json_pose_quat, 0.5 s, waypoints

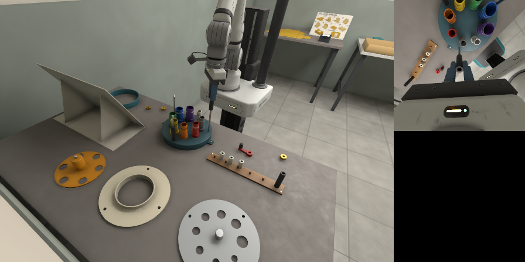R 404 118 212, 0 0 -100, -65 -76 0, 17. Base. Camera 989 458 578, -64 -44 -63, -60 80 5
{"arm": {"position": [0.404, 0.118, 0.212], "rotation": [0.000, 0.938, -0.348, -0.002], "gripper": 0.017}, "base": [0.000, 0.000, 0.000]}

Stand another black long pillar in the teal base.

{"arm": {"position": [0.404, 0.118, 0.156], "gripper": 0.000}}
